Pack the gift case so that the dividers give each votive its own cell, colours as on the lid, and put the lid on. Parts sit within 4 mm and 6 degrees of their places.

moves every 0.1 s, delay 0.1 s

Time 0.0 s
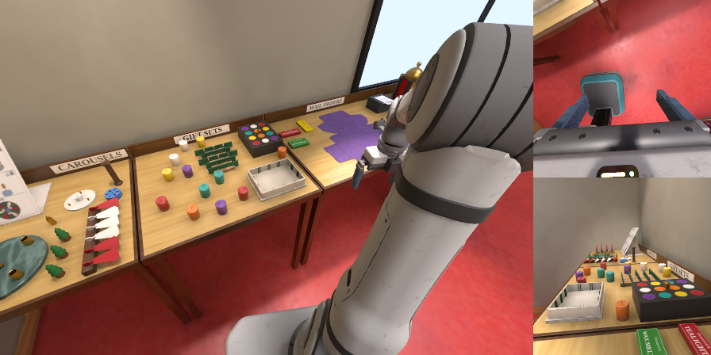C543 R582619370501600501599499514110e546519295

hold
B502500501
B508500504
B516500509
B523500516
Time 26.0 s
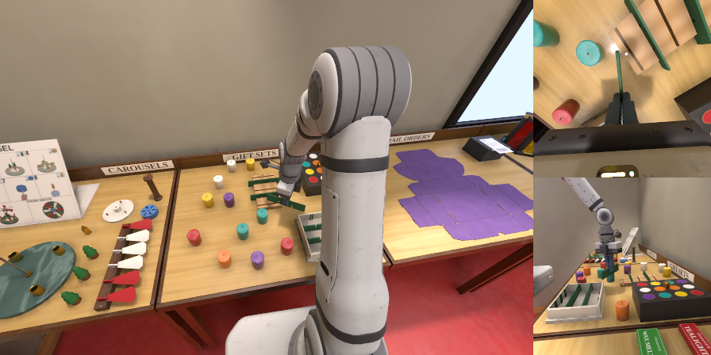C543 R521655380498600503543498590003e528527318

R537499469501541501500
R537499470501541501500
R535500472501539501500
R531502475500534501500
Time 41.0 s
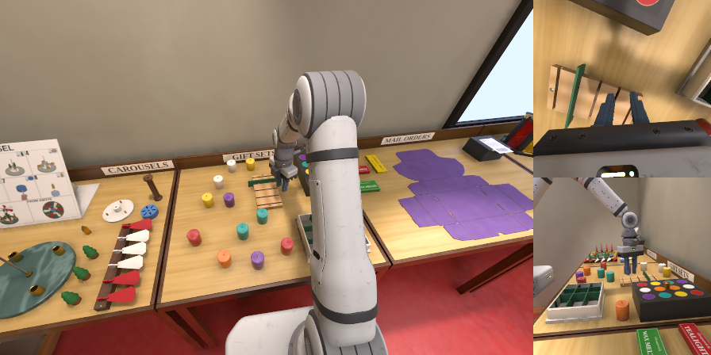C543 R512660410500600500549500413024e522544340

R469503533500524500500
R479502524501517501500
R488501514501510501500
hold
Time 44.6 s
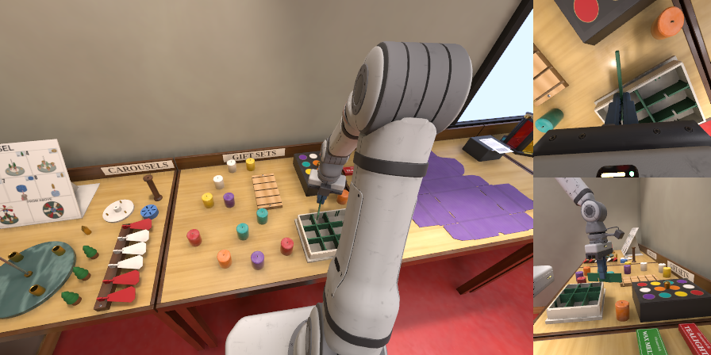C543 R555653377500600507598501482003e544524312

R538505469501476499500
R527506478501482499500
R517507486500488499500
R508505493
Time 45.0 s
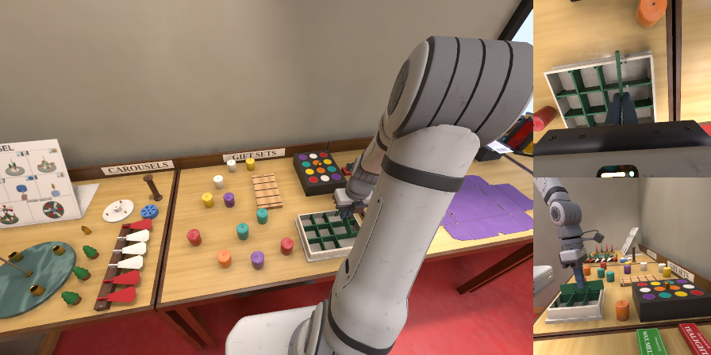C543 R569655366499600509599500512003e549523308

hold
hold
hold
R500500500
R501502498
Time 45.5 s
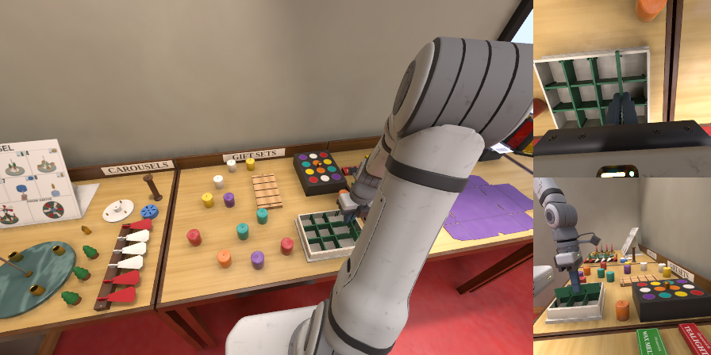C543 R571656364499600508599500516003e550524308

R501503496
R501504496
R500504497
R500505499
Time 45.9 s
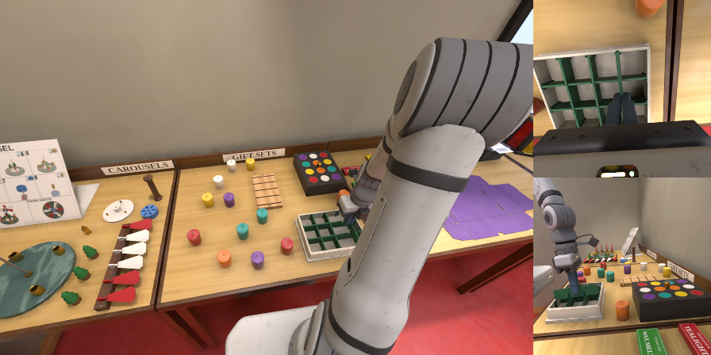C543 R571658363499600508599500516003e550524308

R500505500
R500505500
R500504499
R500503498
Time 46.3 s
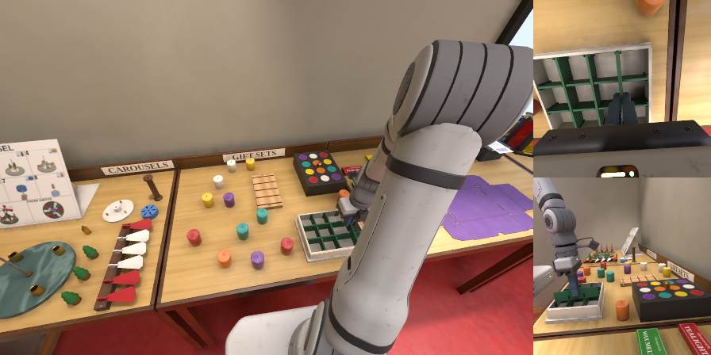C543 R571660363499600508599500516003e551525310

R500502499498500499500
R501503500496500499500
R501504501495500499500
R500504501496499499500
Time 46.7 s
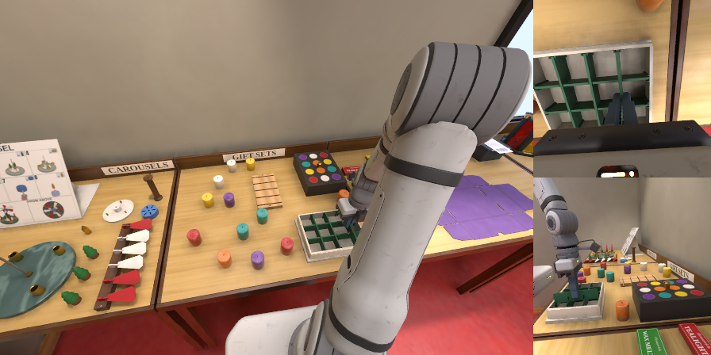C543 R571661362500600504599500516003e551525311

R500504501
R500504500499500500500
R500505500
R500506500
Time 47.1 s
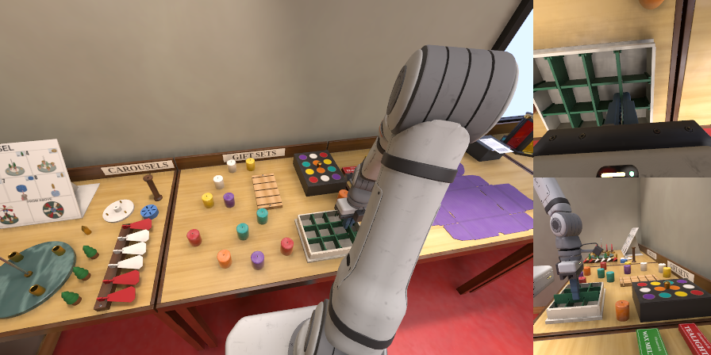C543 R571663362500600501599500517003e552527315

R500506500
R500505500
R500505500
R500505500
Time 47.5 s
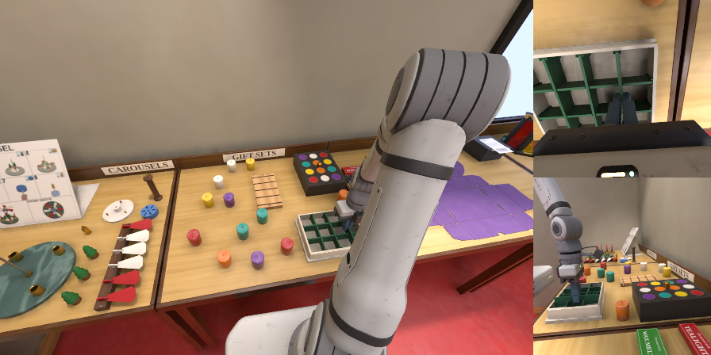C543 R571665363500600501599500517003e553528316

R500506500
R500506500
R500504500
hold
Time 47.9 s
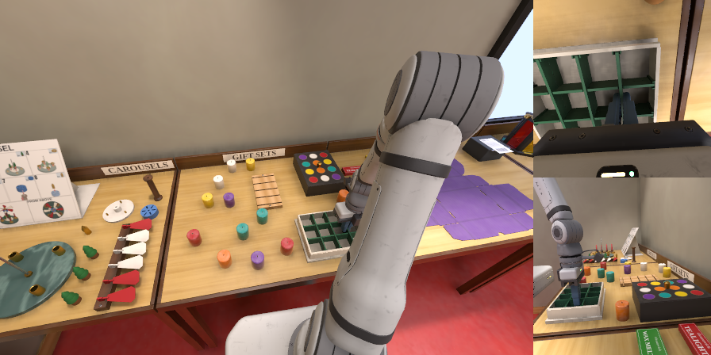C543 R571668362500600501599500517003e553529318

hold
R501500500500500500521
hold
hold
hold
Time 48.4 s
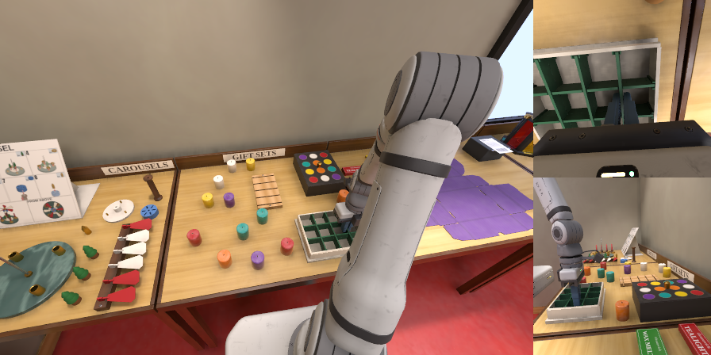C543 R571668363500600501599500517009e554529318

hold
hold
R499499500
R499492500
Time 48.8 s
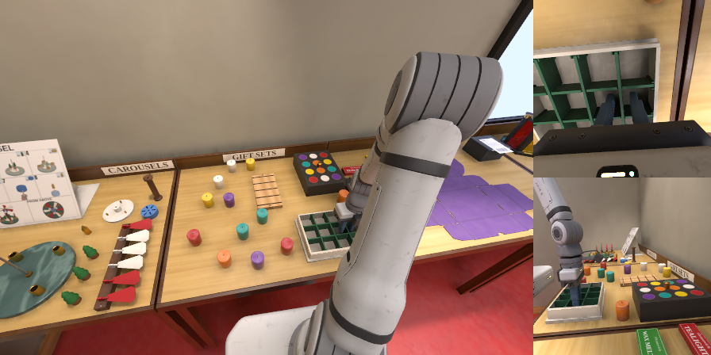C543 R571668363500600501599500517024e553529318

R498484500
R490481503500502500500
R479483507500505500540
R463487512500508500500
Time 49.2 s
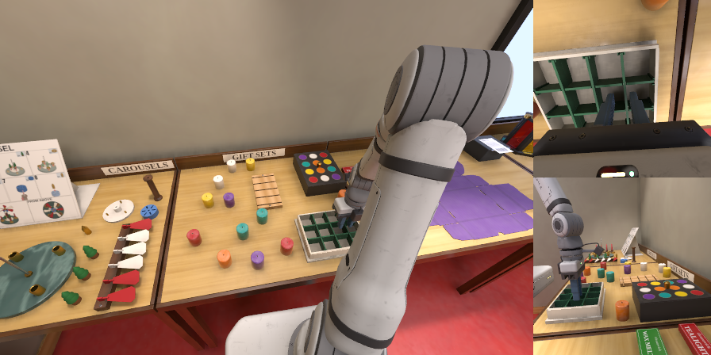C543 R568662364500600501599500514024e551527315

R450492516500511500500
R440496519500512500500
R436498521500513500500
R434499522500514500500
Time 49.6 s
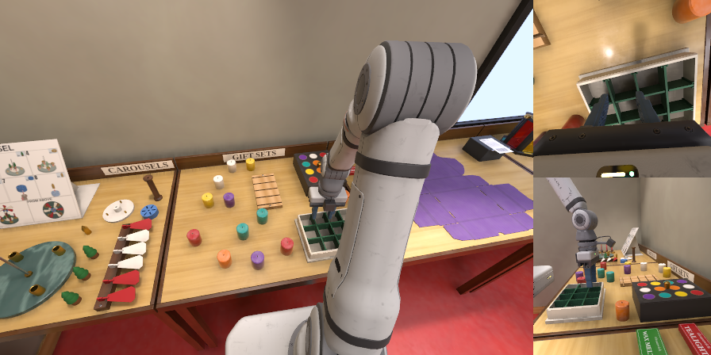C543 R543659372501600501600499496053e538526315

R434499522500514501500
R434499522500514501500
R434499521500514501500
R433500522500514501500
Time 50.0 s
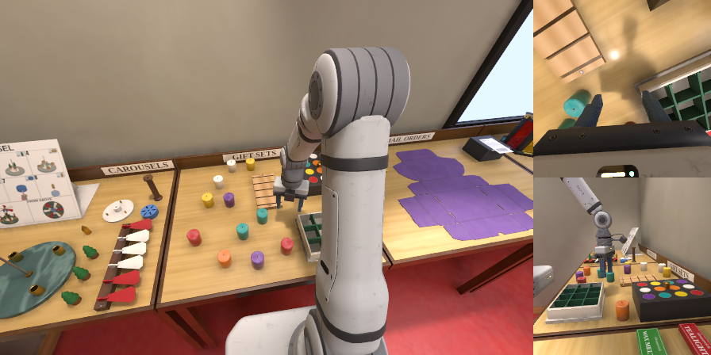C543 R518658380501600500598499478064e528528319

R433500522500514501500
R434501522500514500500
R435501522500514500500
R437501521500513501500
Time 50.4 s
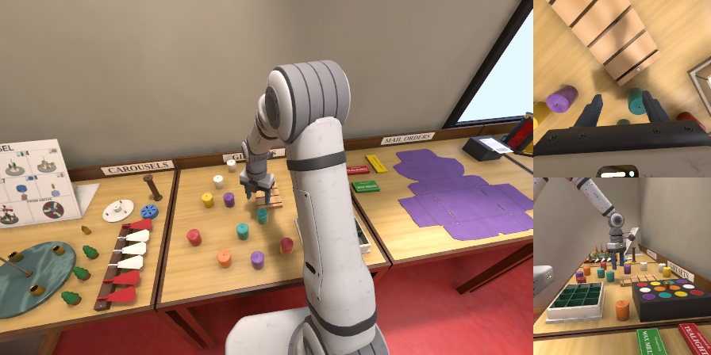C543 R490658389501600500591499458064e515534325

R442501519500512501500
R454500515501510501500
R467500511501507501500
R483500506500504501500
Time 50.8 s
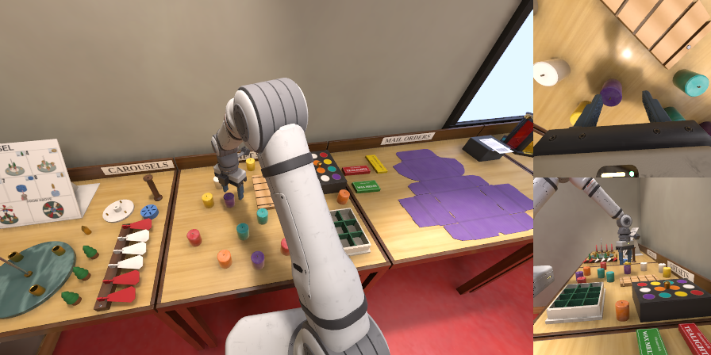C543 R468658396500600500583500444064e503541331

hold
hold
R500500500
hold
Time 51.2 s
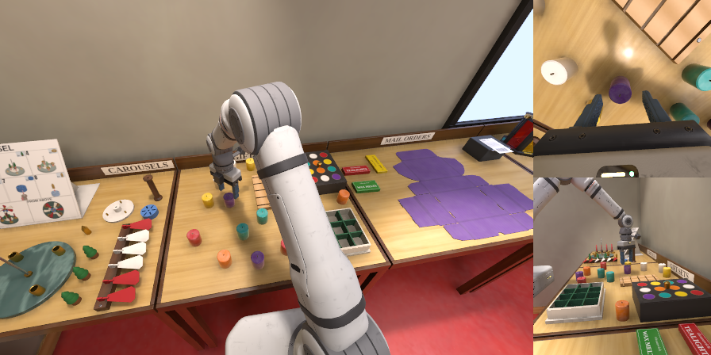C543 R465658397500600500582500442064e501543332

R499505500
R498511500
R498516500
R499517500
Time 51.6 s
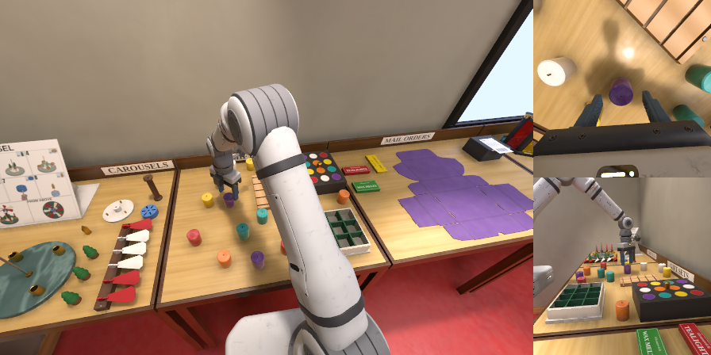C543 R464661397500600500582500442064e500545333

R500513500
R500507500500500500474
R500502500
hold
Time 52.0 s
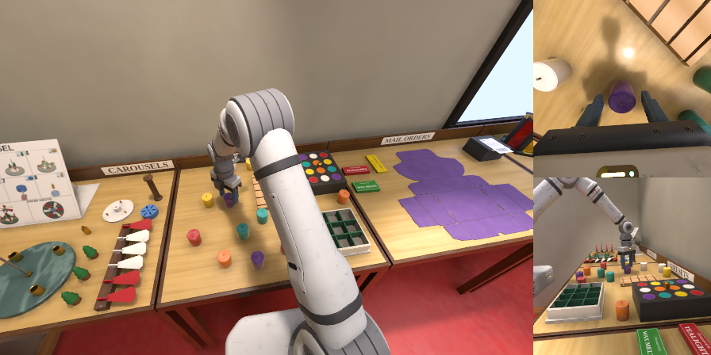C543 R464666397500600500582500442052e499547335

R500500500
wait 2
R500499500
R503493499501500500496
R508484498
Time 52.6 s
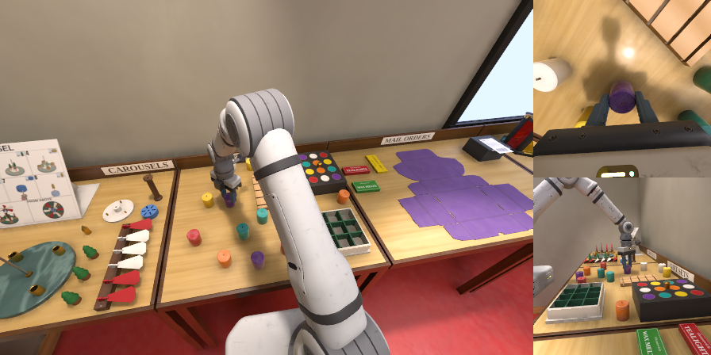C543 R464666397500600500582500442041e499547334

R521477496500500500500
R535474493
R549473491
R560473488
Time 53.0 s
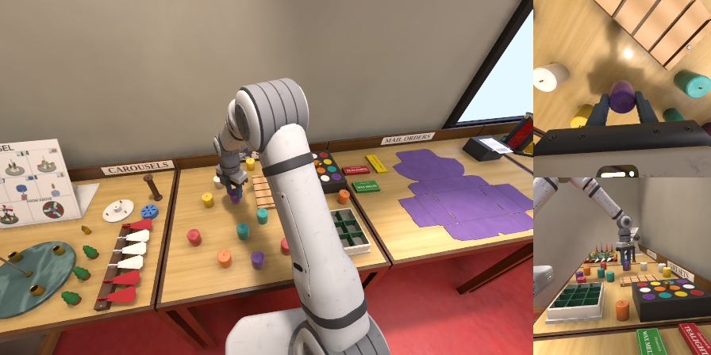C543 R475656395500600500582501442041e508538328

R565480487
R566488487
R566495487
R566498488
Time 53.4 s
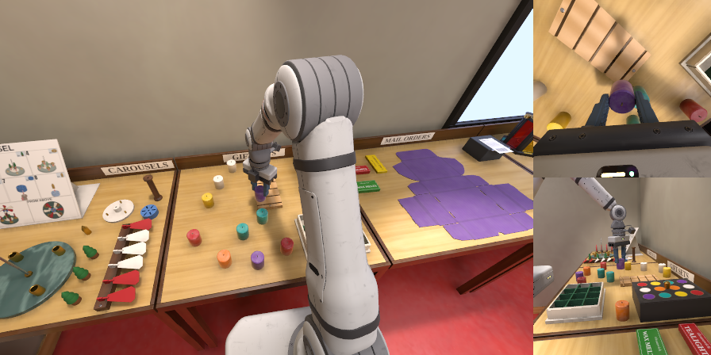C543 R499649390499600500582501442041e519531322

R566500487
R566501487
R566502488
R566502488
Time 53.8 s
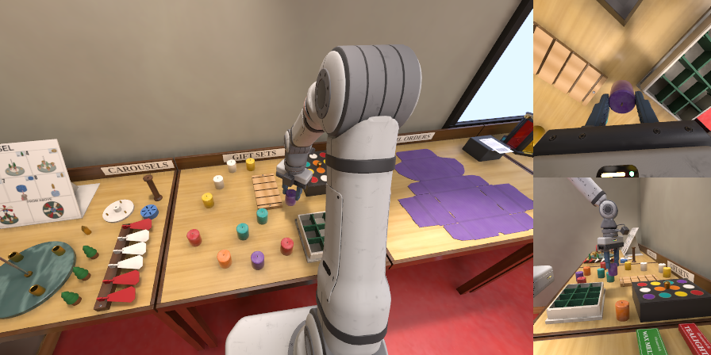C543 R527649385500600500582501442041e531527317

R566501488
R566501488
R562502488500500500500
R556503490
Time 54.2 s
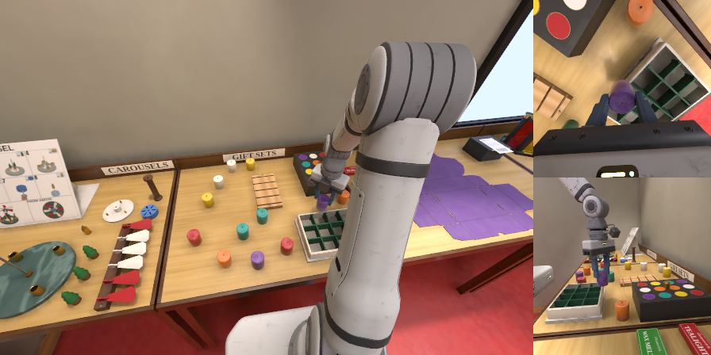C543 R555650380500600500582500442041e543526315

R543505493
R529506495
R514504497
R505501499
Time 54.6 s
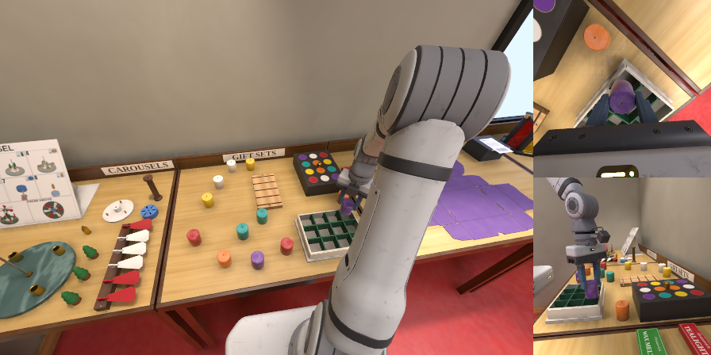C543 R575652376500600500582501442041e551527315

hold
hold
R500503500
R500506500
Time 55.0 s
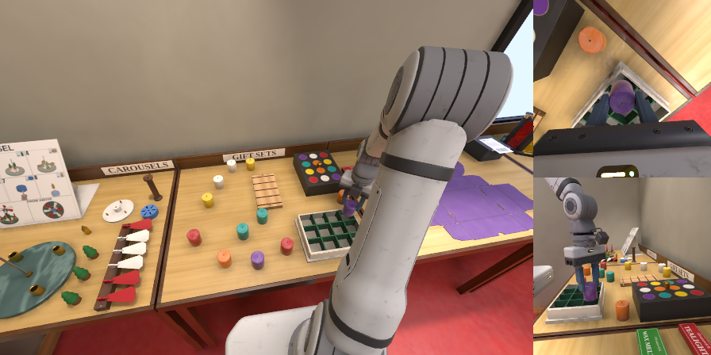C543 R575652376500600500582500442041e552527315

R500511500
R500515500
R500517500
R500516500
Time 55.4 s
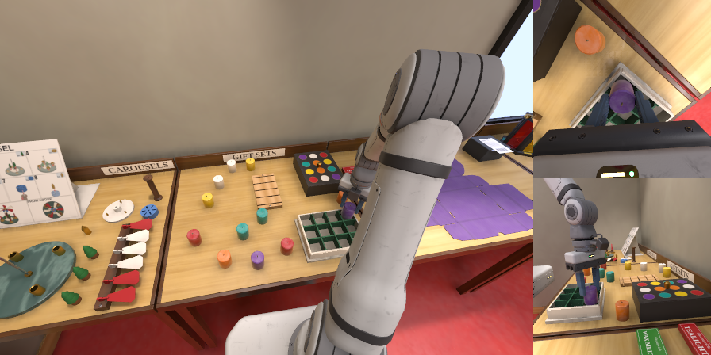C543 R575657376500600500582500442041e553529318

R500513499
R500509500
R500505500
R500503500500500500510
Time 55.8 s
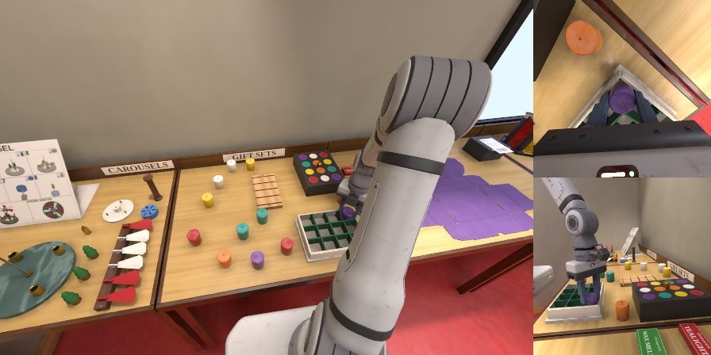C543 R575663376500600500582500442041e554532322

R500501500500500500509
hold
hold
R500499500
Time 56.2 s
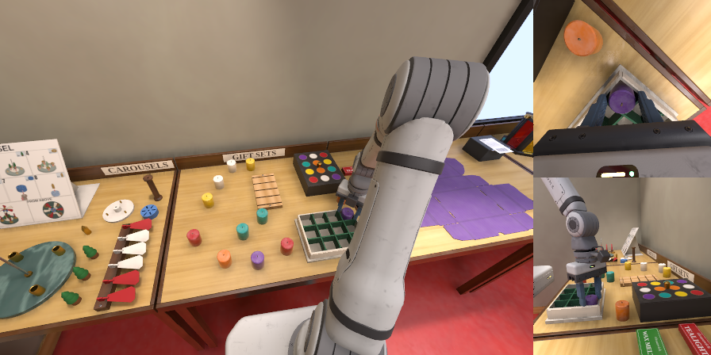C543 R575663376500600500582500442050e554532322

R500493500
R499487500
R497484499
R493484499500500500514
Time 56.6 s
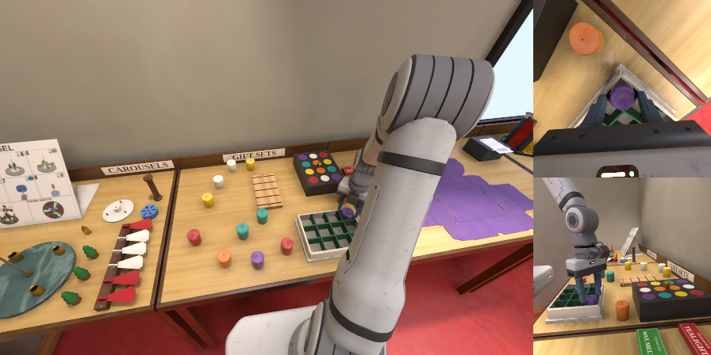C543 R575660376500600500582500442050e554530320

R483488500
R470492501
R456497501
R445499501
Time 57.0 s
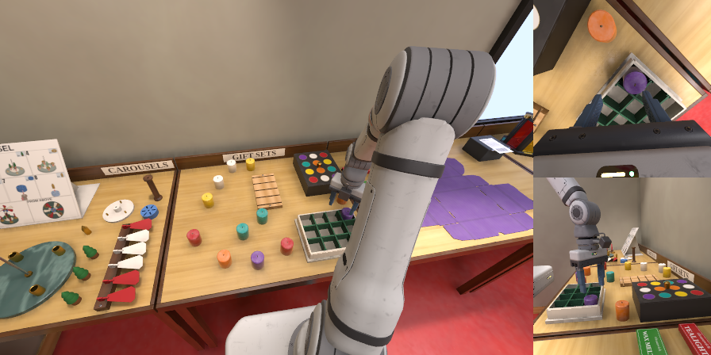C543 R566655376500600500582500442064e549528317

R439500501
R437502500
R437503501
R437503501500500500500
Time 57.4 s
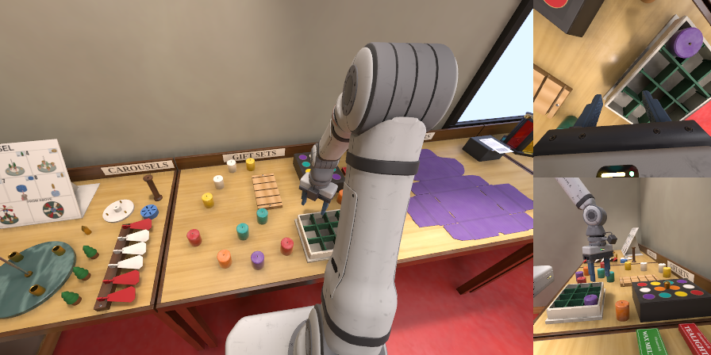C543 R540656376500600500582500442064e538526316

R437503501
R438503501
R443503501
R450503501
